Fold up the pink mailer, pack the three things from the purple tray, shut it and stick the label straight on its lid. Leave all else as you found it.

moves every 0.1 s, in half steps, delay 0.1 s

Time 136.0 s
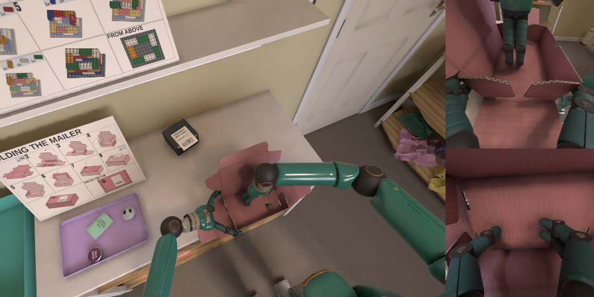C561 R537725318501600499407500463064t500460645i512540646m488541646e610661311 L511719302583544534538500408126t500587637i512410636m488415639e460682209

Lt500499501i500505503m500500501
Lt500502500i500502502m500497499
Lt500503499i500501501m500496498
R511500501
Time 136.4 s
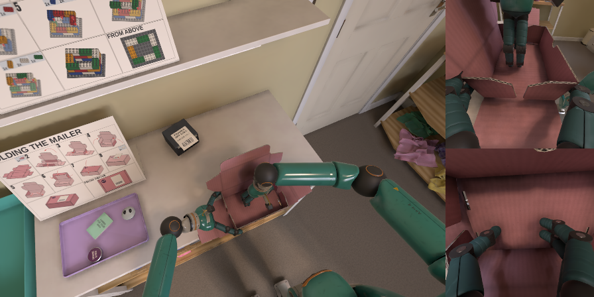C561 R537725318501600499407500463064t500460645i512541646m488541646e610661311 L511719302583544534538500408126t500586639i512414638m488417641e460682208

R518458499 Li500502502
R527414499500500500500t500499500m500499501e529456522 L501500503i500502501
R539390496e541444525 Li500501501m500499500
R559404501493500510500e574460521 Lt500501500
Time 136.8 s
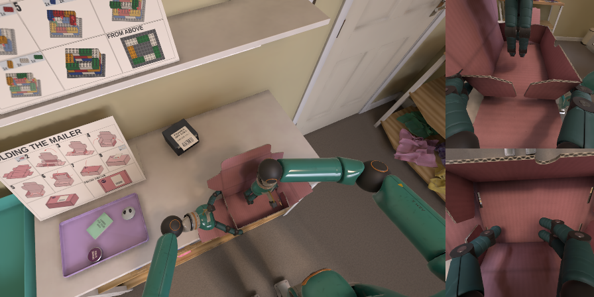C561 R542712318501600499407501463063t500459646i512540647m488540647e616654316 L511718303583544534538500408126t500587638i512414639m488415639e460682209

R573428518485500528500
R586446533479500541500
R591454537476500548500 Li500501500
R588460538477500551500 Li500500499
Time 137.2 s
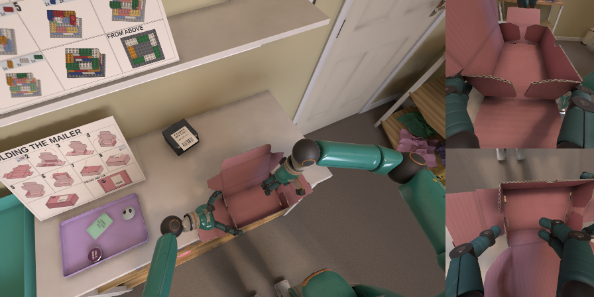C561 R557696323477597489410475465064t500459646i512540647m488540647e647652315 L511719303583544534538500408126t500589637i512414639m488414639e460682209

R584470537477500551500
R574486532477500551500
R562504528477500551500 Li500500501
R556518526477500551500
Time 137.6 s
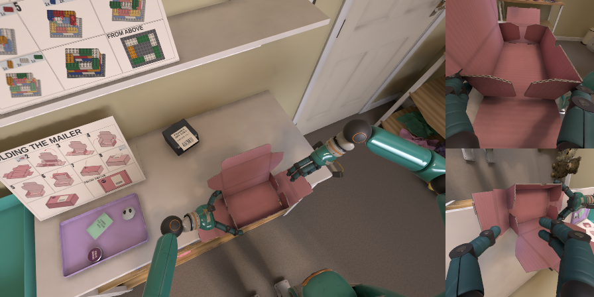C561 R572690329446581476425441471064t500459646i512540647m488540647e667656307 L511719302583544534538500408126t500589637i512413638m488414639e460682209

R553524524477500549500
R546530519479500545500
R534538513484500539500
R510546502488500530500
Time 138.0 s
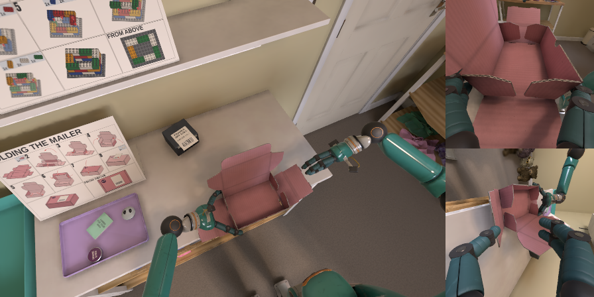C561 R584693334421551466452414483064t500459646i512540647m488540647e676668296 L511719302583544534538500408126t500589637i512412638m488414639e460682209

R480550491492500518500
R457532483494500508500
R445500477e485510504
R439472474e489498510
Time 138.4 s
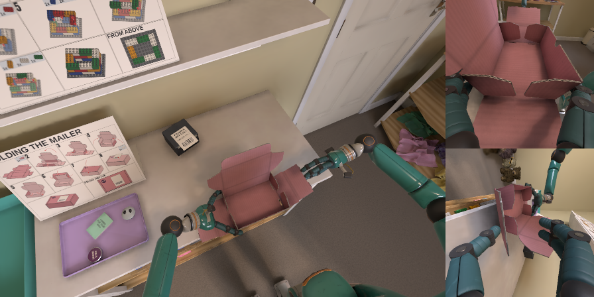C561 R581702332414535464466407489064t500459646i512540647m488540647e672678292 L511719302583544534538500408126t500589637i512412638m488414639e460682209

R440460472500500500500e487494514
R436460473 Lt500494503i500504502m500504502
R430468470 L498500499t500486506i500509504m500511505
R444480474 L496500498t500477509i500516507m500518507
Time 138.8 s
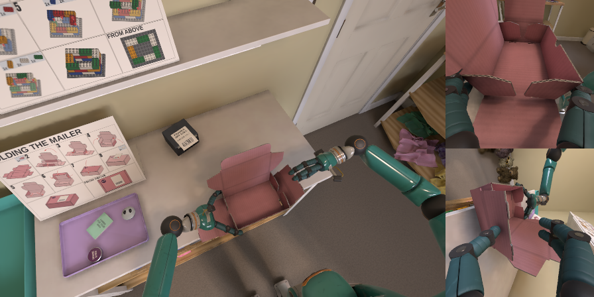C561 R567694327414535464466406489064t500459646i512540647m488540647e669678295 L511719302583544534538500408126t500588638i512413638m488415639e460682209

R473492487 L495500497t500476509i500519508m500519507
L496500498t500475508i500522508m500522507
L496500498t500481506i500516506m500520507
R489502495t500501500 L496500498t500489505i500507504m500515506
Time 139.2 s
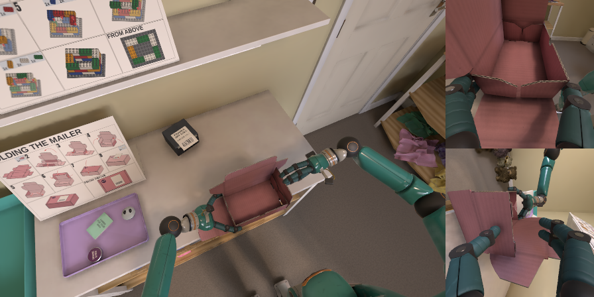C561 R559691324414535464466406489064t500458646i512540647m488540647e665678297 L510718302583544534538500408126t500573645i512427645m488427645e460682208

R467502485 Lt500494503i500502502m500512505
R453508478 Lt500496502i500500501m500508504
R449518477 Lt500497501i500499500m500505502
R454530481 Lt500498501m500504501
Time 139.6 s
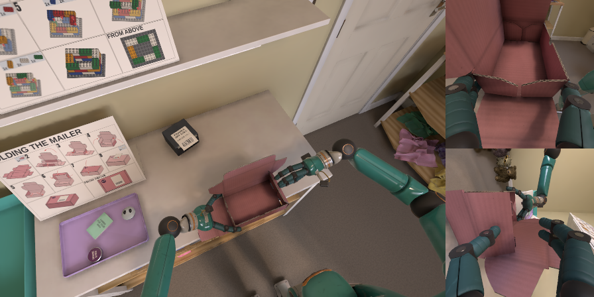C561 R552693321414535464466407489064t500459646i512540647m488540647e660680298 L509718302583544534538500408126t500575645i512425646m488426647e459681208

R464542483 Lt500499501m500503501
R476536489e485514495 Lm500502501
R489518495t500499500 Lm500501500
Lt500499500i500500501m500501500
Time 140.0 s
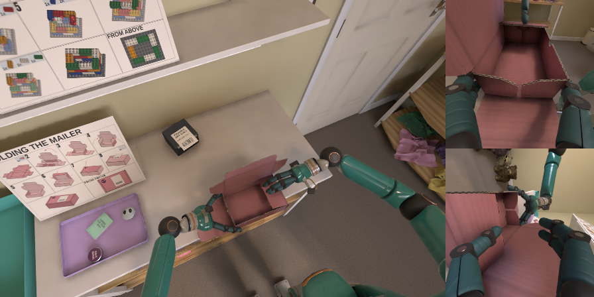C561 R546699317414535463466406489062t500461645i512540647m488540647e657683297 L509718302583544534538500408126t500577645i512424646m488426646e459681208

Rt500498500 Li500499500
R500502500t500497500 Li500501500m500500501
R502502501t500499500i500497500m500497500
R521488507504502491500t500502500i500498500m500498500 Li500501500
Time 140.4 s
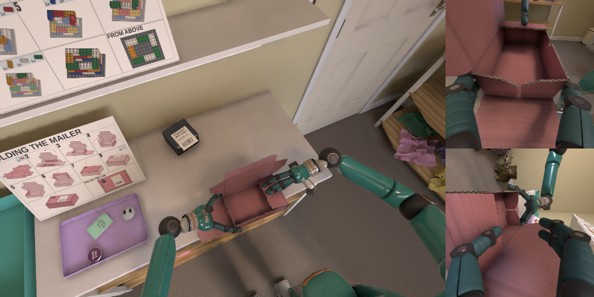C561 R545700317414535464466406489061t500461645i512540647m488540647e656683297 L509718302583544534538500408126t500577644i512423645m488425646e460681208

R547472517510504478500t500507499i500495499m500495499 Li500501501
R565480526509504480500t500499501i500499500m500499500 Lm500501500
R574504530504502491500 Li500501501
R574528530t500494501
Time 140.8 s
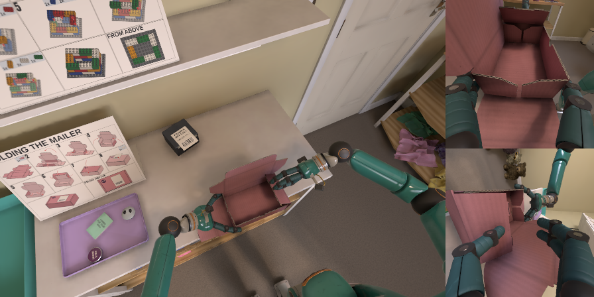C561 R554696321418546468456411486053t500466645i512536646m488536646e664676299 L509718302583544534538500408126t500577644i512423645m488424646e460681208

R570544530t500496500
R550560521500500500500e518510480
R526570510t500502500i500497500m500497500
R493556497t500505499
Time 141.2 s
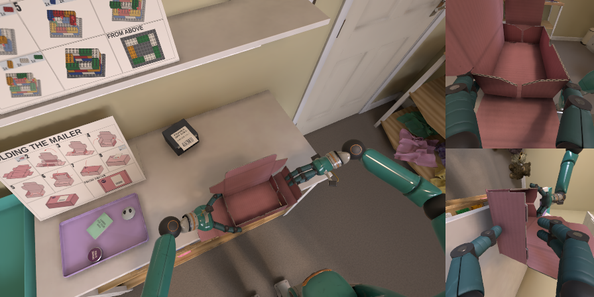C561 R569705327418547468455412485060t500460646i512537647m488537647e671677294 L509718302583544534538500408126t500577644i512422645m488424646e460681208

R463536485t500502500i500498500m500498500
R449504481t500505500i500496500m500496500
R452482480501500498500t500507499i500494499m500494499
R461478484507500485500t500513497i500490498m500490498
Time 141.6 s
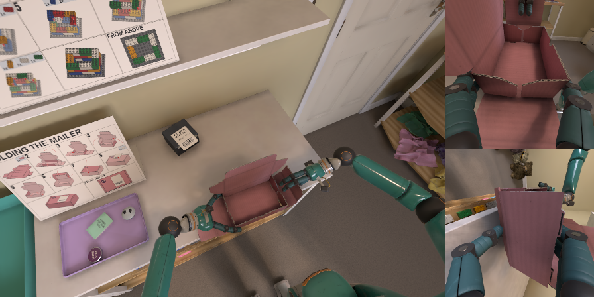C561 R562713324418548468455412485053t500464646i512534647m488534647e665681295 L509718302583544534538500408126t500578644i512422645m488424646e460681208

R469490486513500466500t500514497
R476500489518500456500t500515497i500493499m500493499
R482508492521500450500t500513498i500495500m500494500
R485512495520500447500t500507499m500497500
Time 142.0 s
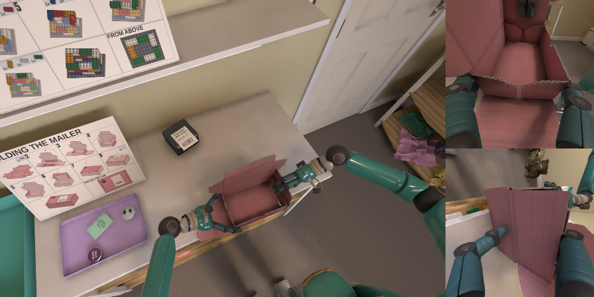C561 R557711322431567472437425478038t500471644i512526645m488526645e662673302 L509718302583544534538500408126t500578644i512422645m488424646e460681208

R486518496520500447500t500503501i500498501m500498501
R491524496518500456500t500502500m500499500
R496530498514500465500m500498500
R500532500510500474500
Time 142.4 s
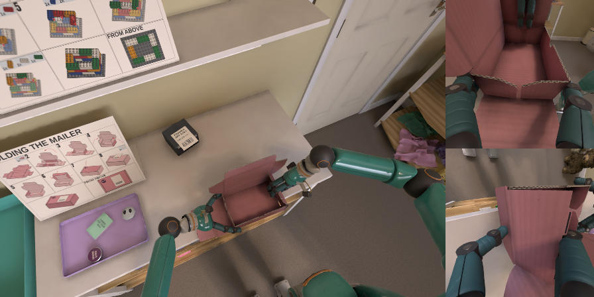C561 R555713321460590484416457468037t500472645i512527646m488527646e650663311 L509718302583544534538500408126t500578644i512422645m488424646e460681208

R500530500507500479500t500505500i500497500
R498522499506500483500t500508499
R500516500505500485500t500510498i500497499
R500518500505500485500
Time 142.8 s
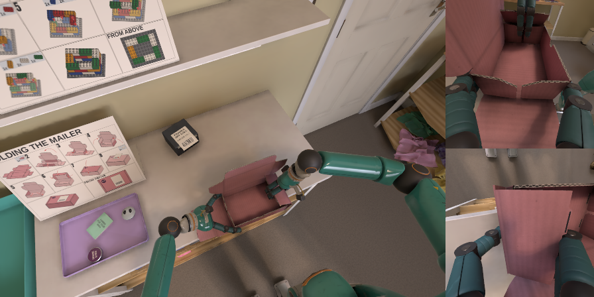C561 R556718321477597490409475466040t500469645i512526646m488526646e642662313 L509718302583544534538500408126t500578644i512422645m488424646e460681208

R500522500506500483500t500510498i500496499m500497500
R498528499508502477500t500510498i500496500m500495500
R496532498511502472500t500511498i500495500m500494499
R498522499510500478500t500511498i500494500m500493499
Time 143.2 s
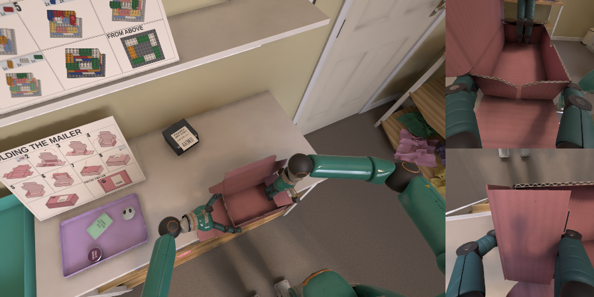C561 R556722321491599495407490465033t500473644i512524645m488524646e635661314 L509718302583544534538500408126t500578644i512422645m488424646e460681208

R504510502t500511498i500493499m500493499
R506504501t500512497i500492498m500494499
R508504502498500499500t500513496i500492498m500494499
R509506504t500514496m500493499
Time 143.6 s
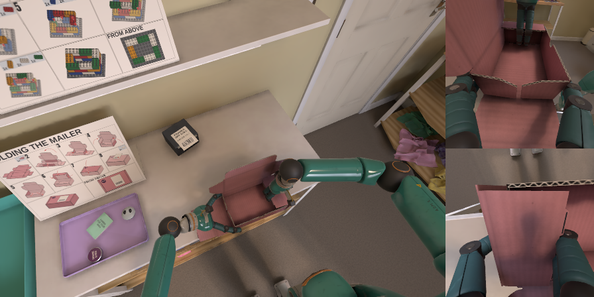C561 R557724321501600500406501465024t500477645i512519645m488519645e630660314 L509718302583544534538500408126t500578644i512422645m488424646e460681208

R509504504t500515495i500494499
Rt500516494i500494499m500493498
hold
Rt500517493i500493498m500493498
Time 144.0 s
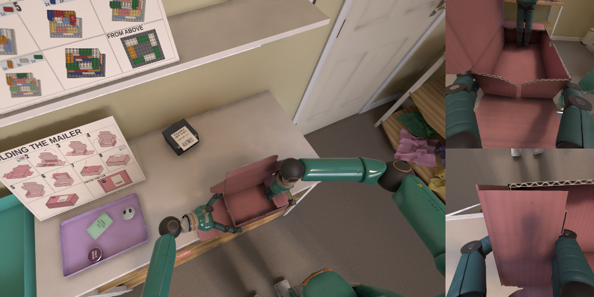C561 R558724322501600499406501465021t500478645i512517644m488516644e630660314 L510718302583544534538500408126t500578644i512422645m488424646e460681208

hold
Rt500519492i500492498
R504504502
Rt500520492m500493499
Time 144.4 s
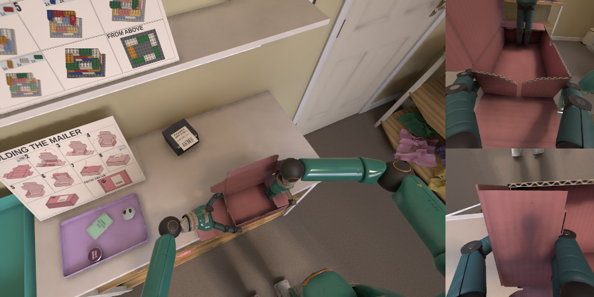C561 R558724322502600499406501465019t500479644i512515643m488515644e630660314 L509718302583544534538500408126t500578644i512423645m488424646e460681208

hold
Rt500520491i500493499m500492498
Rt500520491i500493499
R498502499t500518492i500494499m500494499
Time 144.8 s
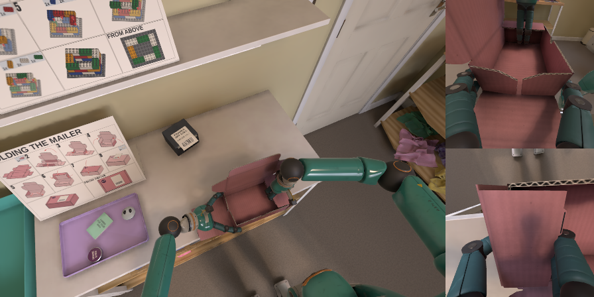C561 R558724322502600499406502465016t500481644i512514643m488514644e630660314 L509718302583544534538500408126t500577644i512423645m488424646e460681208

R496500498t500517493i500495500m500496500
Rt500516493i500497500m500498500
hold
Rt500515494i500497499m500498500
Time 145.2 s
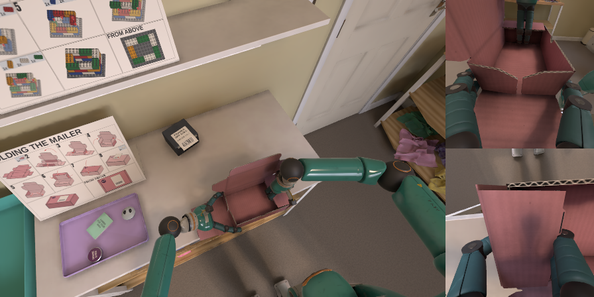C561 R558724322502600499406502465016t500481644i512514644m488514644e630660314 L509718302583544534538500408126t500577644i512423645m488424646e460681208

Rt500514494
R498500499m500498500
Ri500497500
Rt500512495i500498500
R498498499498500504500t500505498i500499500m500499500
R496498498497500507500t500499500i500500499m500501500
R496496498496500509500t500499500i500502500m500502500
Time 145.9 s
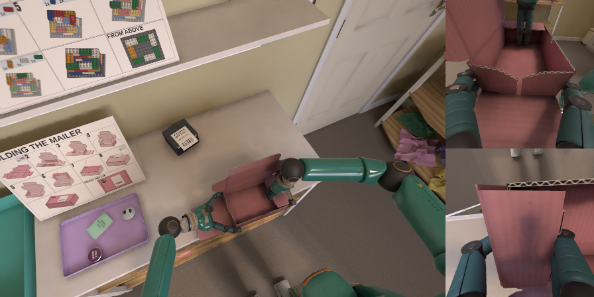C561 R558724322500600499406500465019t500479644i512515644m488515645e630661314 L509718302583544534538500408126t500577644i512423645m488424646e460681208

R496496498498500510500t500501500i500501500m500501500
R496496498497500512500t500501499i500502500m500502500
R496494498495500511500t500498499i500506500m500506500
R496492498494500513500t500489499i500517501m500517501
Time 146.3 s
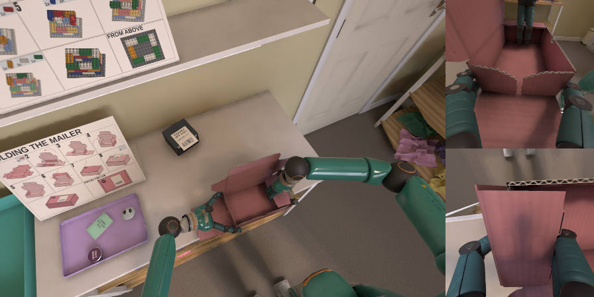C561 R557723321492600496407491465025t500474645i512517644m488517645e634661314 L509718302583544534538500408126t500578644i512422645m488424646e460681208

R498490499493500515500t500488500i500520502m500520501
R498490499493500515500t500489500m500515501
R500490500493500515500t500492500i500506501m500506501e525498498
R502488501493500519500t500489500i500506501m500506501
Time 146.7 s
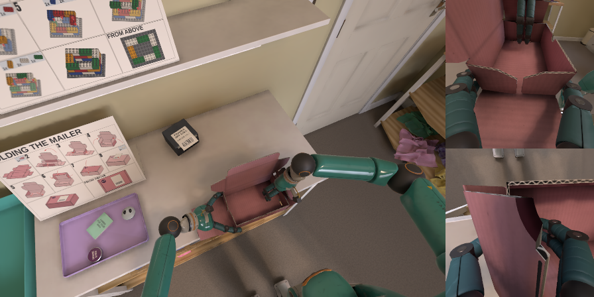C561 R556721321482598491408480466057t500461645i512536646m488536646e639662313 L510718302583544534538500408126t500578644i512422645m488424646e460681208

R504486502491500524500t500490500
R506484501487500527500
R507484503487500527500t500499500i500505500m500505500
R507484503488500530500t500499501i500507500m500507500
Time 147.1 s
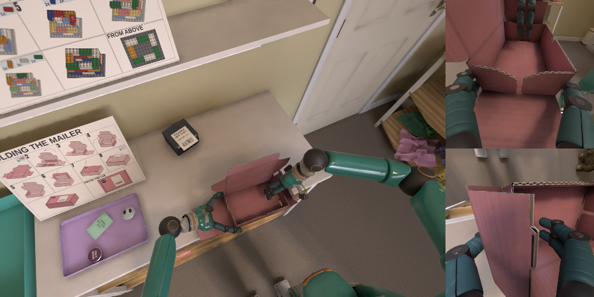C561 R556718321464592485414461468072t500451645i512540647m488540647e647663311 L510718302583544534538500408126t500578644i512422645m488424646e460681208

R505484503488500530500
R509484504488500532500
R510484502487500534500
R512484503487500534500t500501500
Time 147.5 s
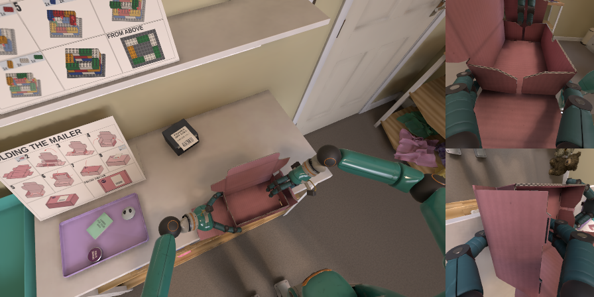C561 R558713322441577476427436474080t500450646i512546647m488546647e660668305 L509718302583544534538500408126t500578644i512422645m488424646e460681208

R511486505488500532500t500498500i500503500m500503500
R513488506486500531500t500496500i500506500m500506500
R513488506485500533500t500495500i500505500m500505500
R513490506486500535500t500498500
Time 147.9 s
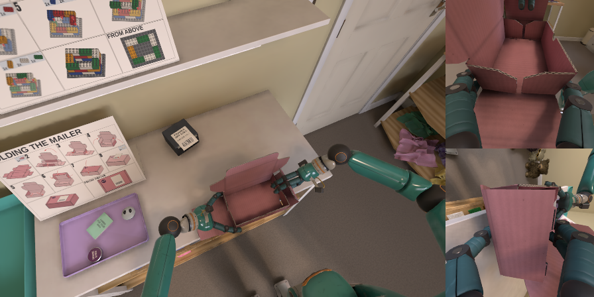C561 R560710323426561471443420480086t500447646i512550647m488550647e664673301 L509718302583544534538500408126t500578644i512422645m488424646e460681208

R514492504486500535500
R514492504487500534500
R513494506487500534500
R511494505488500532500e494534475
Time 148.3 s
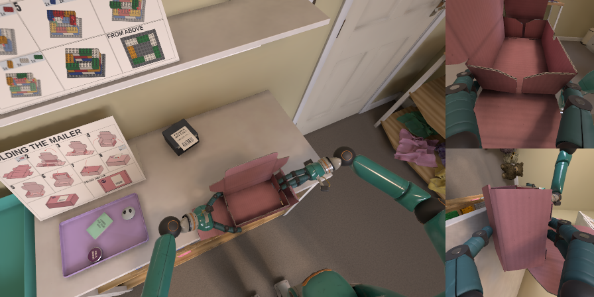C561 R563708324413536466466407489089t500445646i512552647m488552647e666682293 L509718302583544534538500408126t500578644i512422645m488424646e460681208

R506494501489500528500
R493490497492500518500
R480484491t500501499
R480490491
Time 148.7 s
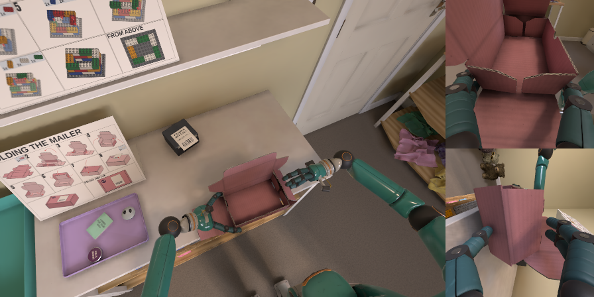C561 R563705324408518465482402496090t500445646i512552647m488552647e664688289 L509718302583544534538500408126t500578644i512422645m488424646e459682208

R489498495
R496500498t500502500
hold
Rt500503501
hold
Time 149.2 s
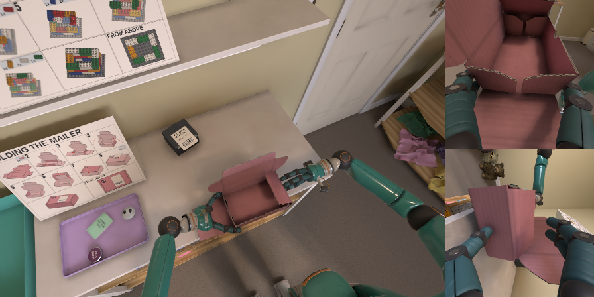C561 R561704323408519465482402496090t500445645i512552647m488552647e664688289 L509718302583544534538500408126t500578644i512422645m488424646e459681208

Rt500506501i500498500m500498500
R499510497t500507501i500496500m500496500 L504504502
R502522496i500495500m500495500 L504508502
R503528495t500504500i500495500m500495500 L504512500
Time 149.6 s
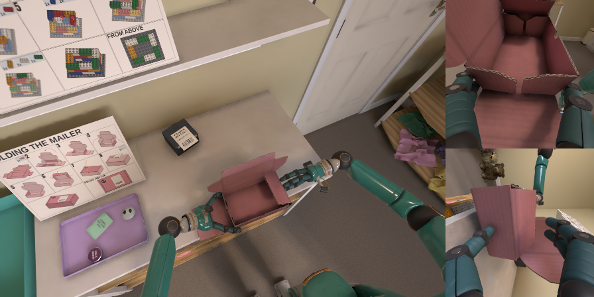C561 R561707323408519465482402496082t500449646i512548647m488549647e663689288 L509719302583544534538500408126t500578644i512422645m488424646e460682208

R504528495t500505500i500495500m500495500 L503512499
R508526497t500508500i500495500m500495500 L502512501
R515520500t500503500i500495500m500495500 L502512501
R523514506t500502500 L502508501
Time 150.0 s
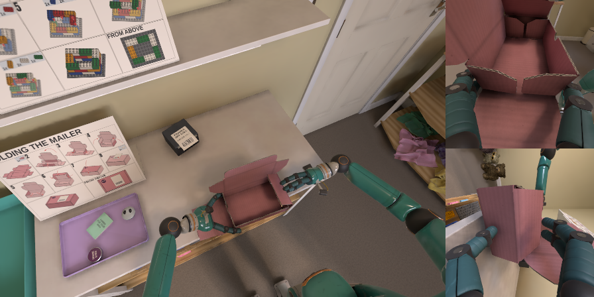C561 R563711322408519465482402496072t500454645i512544647m488544647e663691287 L509721302583544534538500407126t500578644i512422645m488424646e460683208

R530510512t500502500i500496500m500495500
R528502511502502496500t500504500i500496500
R518492508505502489500t500507500i500494500m500494500e525478507
R500488500507502485500t500508499i500493499m500493499e523472513
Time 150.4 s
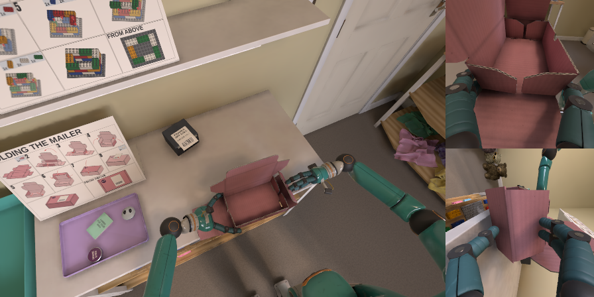C561 R569713324408521466480402495065t500457645i512539647m488539647e665690286 L510722302583544534538500408126t500578644i512422645m488424646e461683208

R483490494506502483500t500508499i500492499m500492499
R472492489507502481500t500509499i500491499m500491499
R468494488508500482500t500505500i500494500m500494500
R468496488507500481500t500501501i500502501m500502501
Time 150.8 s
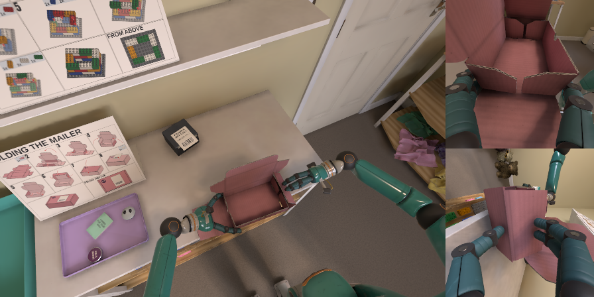C561 R565711323412535468467406490046t500467644i512530646m488530646e668684289 L510722302583544534538500408126t500578644i512422645m488424646e461683208

R469496490506500483500t500498501
R481498493505500489500
R493500497t500498501
R498500499
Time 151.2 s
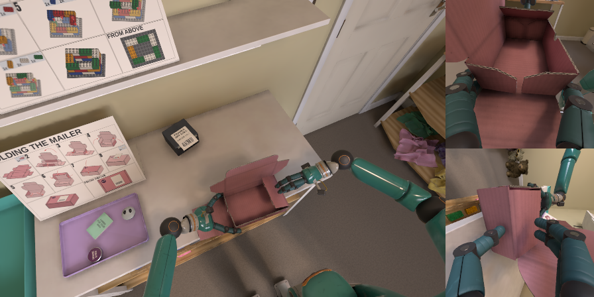C561 R560710321416545469457411487049t500467645i512532647m488533647e667681294 L509722302583544534538500408126t500578644i512422645m488424646e461683208

hold
hold
R492502494508500477500t500502500i500498500m500498500
R483504490516502455500t500506499i500496499m500496499
R481504489520502447500t500510498i500493499m500493499
